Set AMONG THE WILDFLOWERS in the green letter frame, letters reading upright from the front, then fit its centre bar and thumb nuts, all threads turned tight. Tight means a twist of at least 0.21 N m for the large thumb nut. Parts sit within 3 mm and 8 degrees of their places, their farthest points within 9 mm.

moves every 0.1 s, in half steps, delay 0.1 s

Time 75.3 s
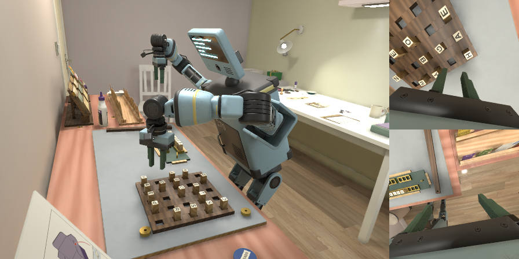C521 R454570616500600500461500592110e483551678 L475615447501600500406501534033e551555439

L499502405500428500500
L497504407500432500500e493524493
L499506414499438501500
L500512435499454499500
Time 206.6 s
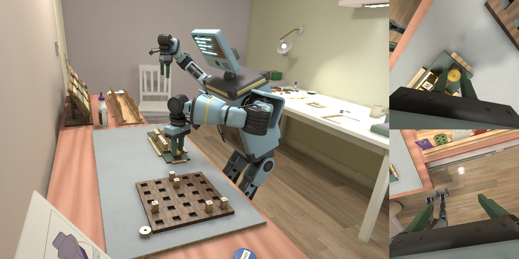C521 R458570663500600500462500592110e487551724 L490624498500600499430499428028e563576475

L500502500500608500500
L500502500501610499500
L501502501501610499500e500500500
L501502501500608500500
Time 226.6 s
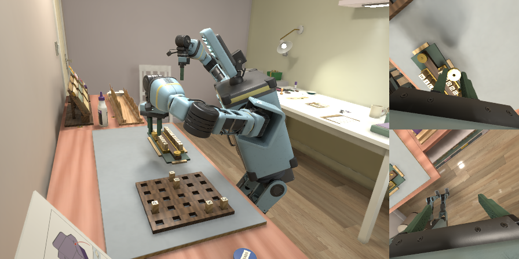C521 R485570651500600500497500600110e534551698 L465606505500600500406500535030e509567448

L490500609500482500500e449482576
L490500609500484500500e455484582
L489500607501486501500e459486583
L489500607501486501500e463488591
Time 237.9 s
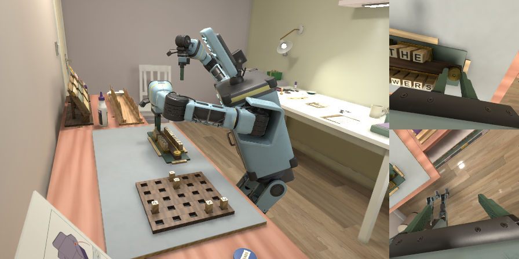C521 R485570651500600500497500600110e535551698 L459624572499600500474500597029e487574501

L500502500500610500500
L500502500500608500500
L500502500500608500500
L501502501500610500500
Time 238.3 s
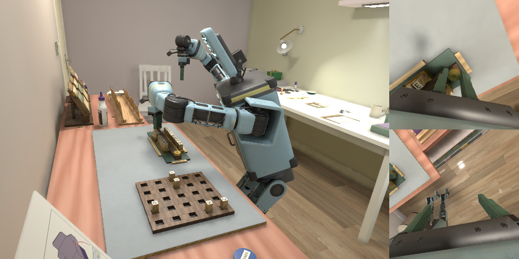C521 R485570651500600500497500600110e535551698 L459624572499600500553501585029e486576501

L501502501500610500500
L501502501500610500500
L501502501500608500500
L501502501500608500500e500498500
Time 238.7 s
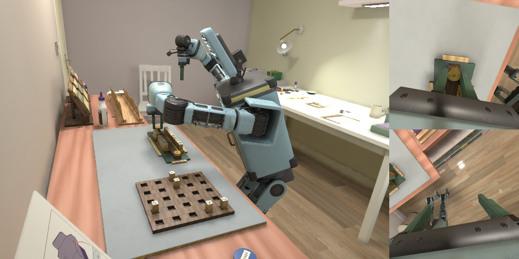C521 R485570651500600500497500600110e534551698 L459624572499600500598501519029e486577501

L501502501500610500500
L501502501500610500500
L501502501500608500500
L501502501500608500500
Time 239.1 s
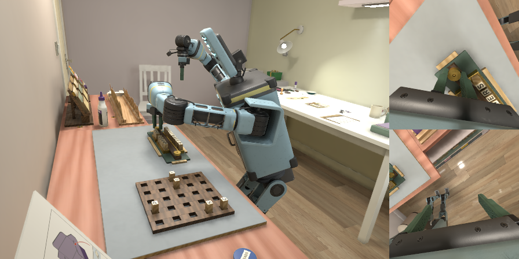C521 R485570651500600500497500600110e534551698 L459624572499600500586500449029e486577501

L501502501500610500500
L501502501500610500500
L501502501500610500500
L501502501499608499500
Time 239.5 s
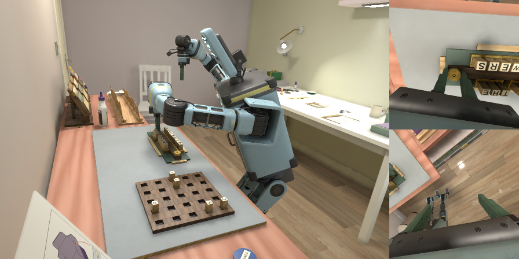C521 R485570651500600500497500600110e534551698 L459624572499600500511500401029e486579501

L501502501499608499500
L501502501500610500500
L501502501500602500500
L501502501500564500500
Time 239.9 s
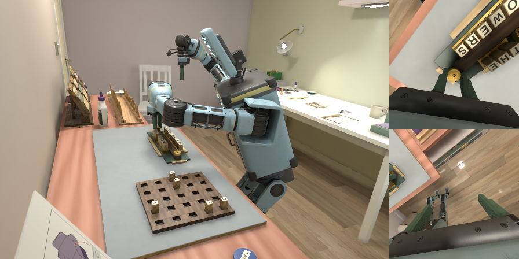C521 R485570651500600500497500600110e534551698 L459624572499600500435499424029e486580501

L501502501500524500510
hold
hold
hold
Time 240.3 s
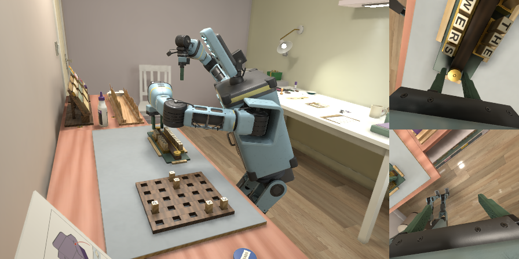C521 R485570651500600500497500600110e534551698 L459624572499600499416499446039e486580501

L499500499500492500500
L499500499500454500500
L500500500500412500500
L500500500500394500500
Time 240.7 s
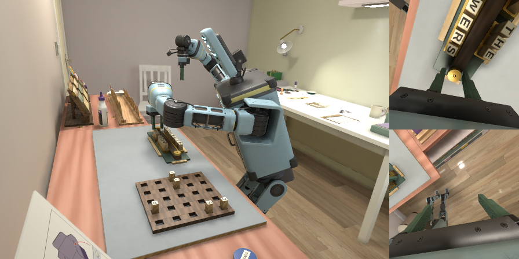C521 R485570651500600500497500600110e534551698 L459624572499600499425499434039e486580501

L500500500500392500500
L500500500500392500500e500492500
L500500500500390500500
L500500500500390500500
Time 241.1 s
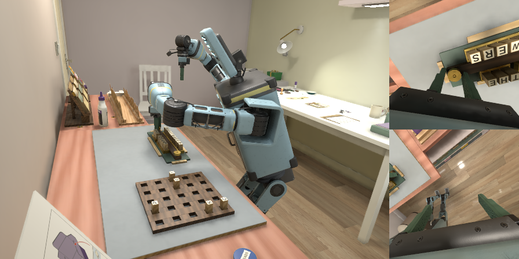C521 R485570651500600500497500600110e534551698 L459624572499600499495499400039e486579501

L500498500500392500500
L500500500500392500500
L500500500500390500500
L500500500500390500500
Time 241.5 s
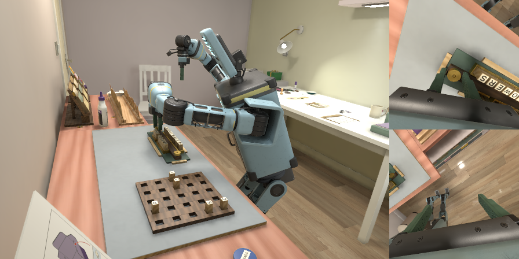C521 R485570651500600500497500600110e534551698 L459624572500600500570500429039e486578501

L500500500500392500500
L500500500500392500500
L500500500500392500500
L500500500500390500500
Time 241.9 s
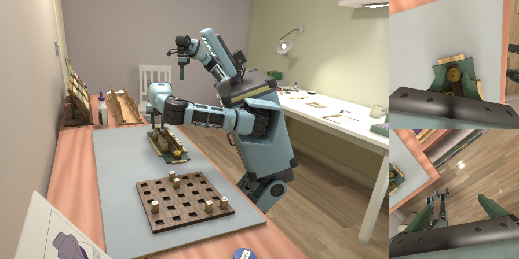C521 R485570651500600500497500600110e534551698 L459624572500600500600500503039e486578501

L500500500500390500500
L500500500499392501500
L500500500499392501500e503486500
L500500500500390500500
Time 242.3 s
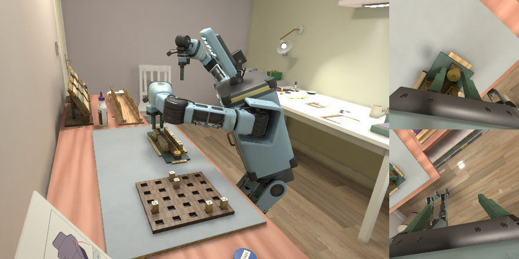C521 R485570651500600500497500600110e534551698 L459624572499600500566501575039e486576501

L500498500500390500500
L501502499500392500500
L500500500500392500500
L499500499500390500500
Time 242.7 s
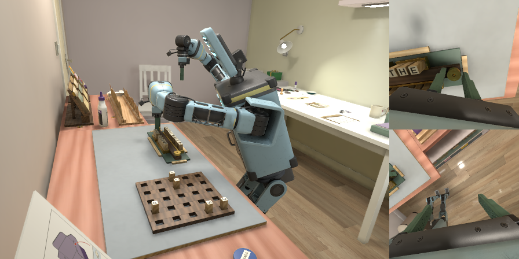C521 R485570651500600500497500600110e535551698 L459624572499600499499501600039e487574501

L499500501500392500500
L500500500500392500500
L500500500500390500500
L500500500500390500500
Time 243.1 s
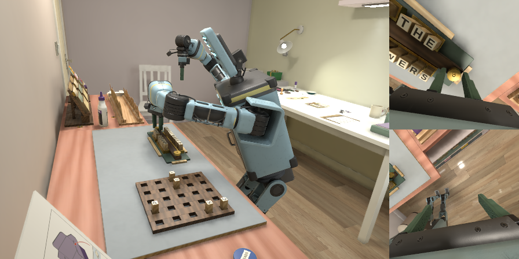C521 R485570651500600500497500600110e535551698 L459624572499600500427500568039e487573501

L500500500500400500500
L500500500500436500500
hold
hold
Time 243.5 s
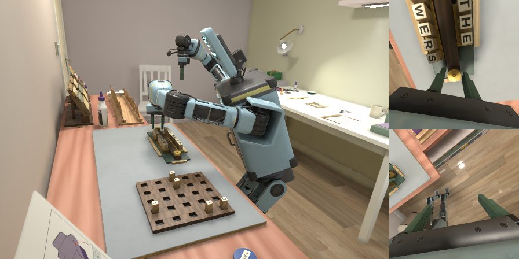C521 R485570651500600500497500600110e535551698 L459624572499600499400499496039e487571501

L500500500500500500461
hold
hold
hold
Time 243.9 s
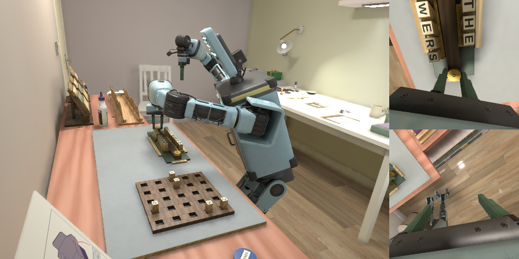C521 R485570651500600500497500600110e535551698 L459624572499600500400499494029e487571501

hold
hold
L500500500500546500500
L500500500500592500500
L500500500500608500500
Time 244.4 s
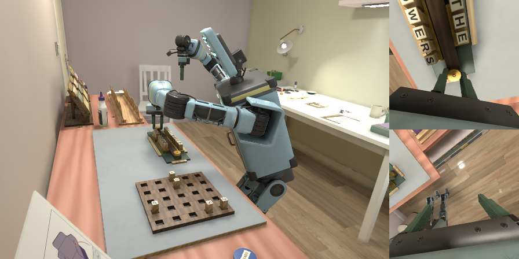C521 R485570651500600500497500600110e535551698 L459624572499600499402500518029e487572501

L500500500500608500500e500502497
L500500500500608500500
L500500500500610500500
L500500500500610500500
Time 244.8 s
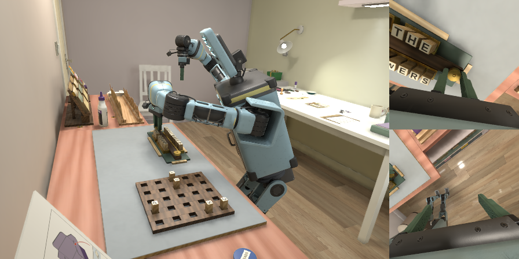C521 R485570651500600500497500600110e534551698 L459624572499600500446500584029e487573501

L500500500500608500500
L500500500500608500500
L500500500500610500500
L500500500500610500500
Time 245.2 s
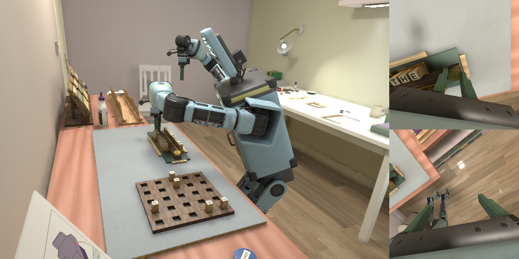C521 R485570651500600500497500600110e534551698 L459624572499600500525500597029e487575500

L500500500500610500500
L500500500500610500500
L501500501500608500500
L501500501500608500500
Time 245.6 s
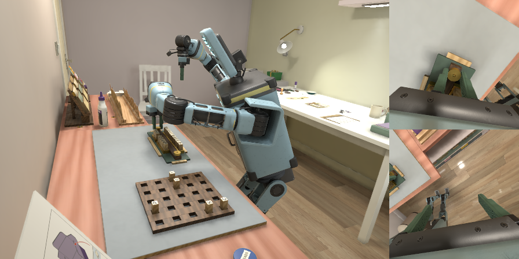C521 R485570651500600500497500600110e534551698 L459624572499600500588501547029e486577500

L501500501500610500500
L501500501500610500500
L501500501500608500500
L501500501500610500500
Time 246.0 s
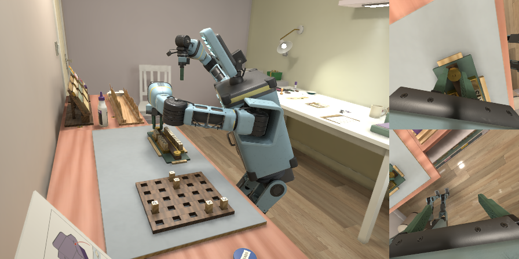C521 R485570651500600500497500600110e534551698 L459624572499600500595501468029e486578501

L501500501500610500500e500496503
L501500501500610500500
L501500501500610500500
L501500501500610500500
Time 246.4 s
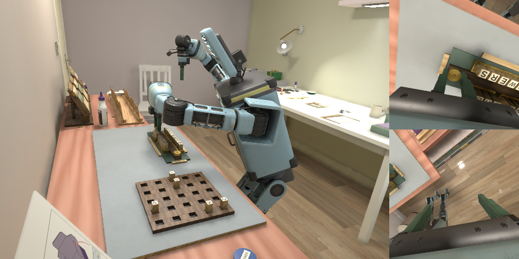C521 R485570651500600500497500600110e534551698 L459624572499600500540500408029e486578501

L501500501500608500500
L501500501500608500500
L501500501500610500500
L501500501500610500500
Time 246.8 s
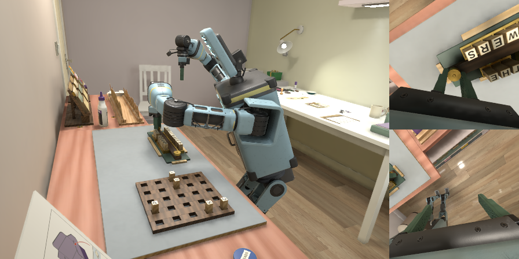C521 R485570651500600500497500600110e534551698 L459624572499600500460499408029e486579501

L501500501500602500500
L501500501500564500500
L501500501500522500510
hold
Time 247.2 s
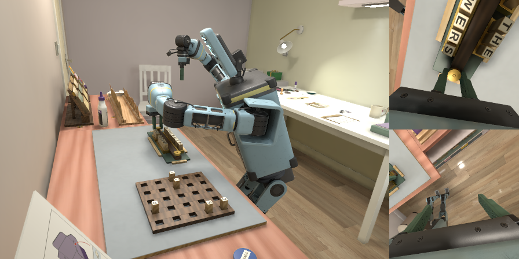C521 R485570651500600500497500600110e534551698 L459624572499600500416499446029e486580501

hold
hold
L499500499500492500500
L499500499500456500500
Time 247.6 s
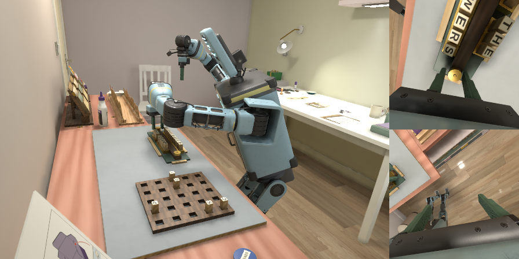C521 R485570651500600500497500600110e535551698 L459624572499600500416499446039e486580501

L499500499500418500500
L500500500500400500500
L500500500500396500500
L500500500500396500500
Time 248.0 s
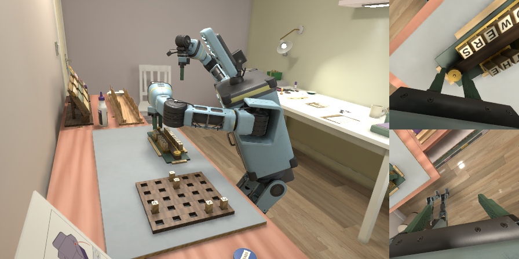C521 R485570651500600500497500600110e534551698 L459624572499600500462499408039e486580501

L500500500500396500500
L500500500500396500500
L500500500500396500500e501490499
L500500500500396500500
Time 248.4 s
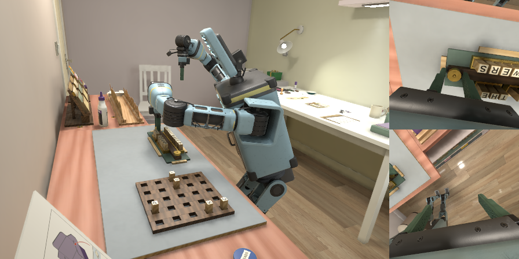C521 R485570651500600500497500600110e534551698 L459624572499600500539500408039e486579501

L500500500500396500500
L500502500500396500500
L500500500500396500500
L500498500500396500500
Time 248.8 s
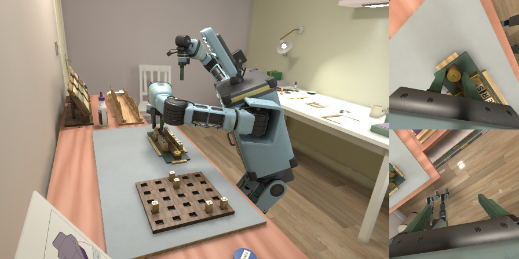C521 R485570651500600500497500600110e535551698 L459625572500600499593500462039e486578501

L500498500500396500500
L500500500500396500500
L500502500500396500500
L500500500500396500500
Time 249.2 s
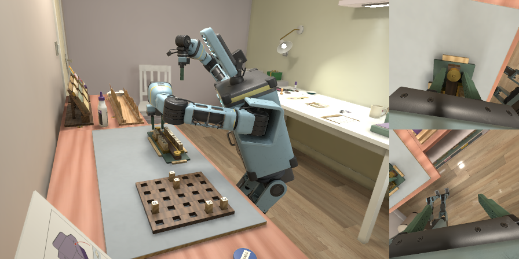C521 R485570651500600500497500600110e535551698 L459624572500600500596500530039e486577501

L501500499500396500500
L500500500500396500500
L500500500500396500500
L500500500499398501500
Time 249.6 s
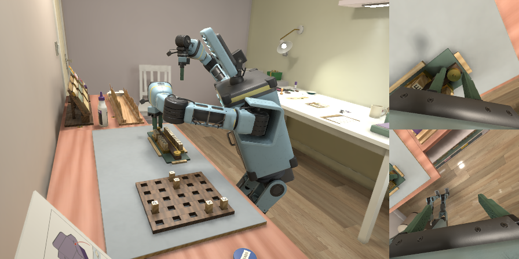C521 R485570651500600500497500600110e535551698 L459624572500600500537500593039e486576501

L500500500499398501500
L500500500500396500500e501486501
L500500500500402500500
L500500500500438500500
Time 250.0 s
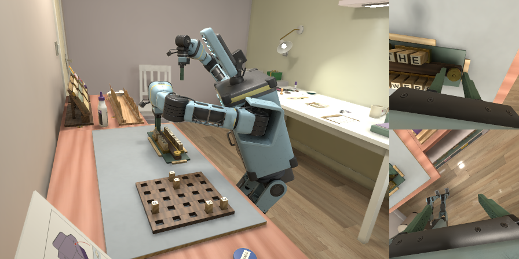C521 R485570651500600500497500600110e535551698 L459624572499600500462500593039e487574501

hold
hold
L500500500500500500461
hold
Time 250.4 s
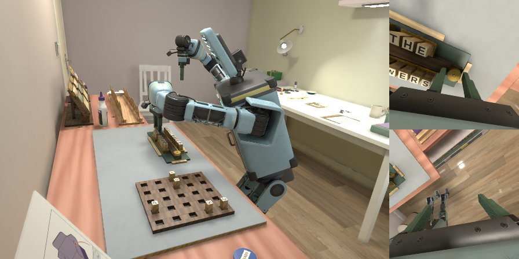C521 R485570651500600500497500600110e535551698 L459624572499600499446500584039e487573501

hold
hold
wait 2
L500500500500544500500
L500500500501588499500
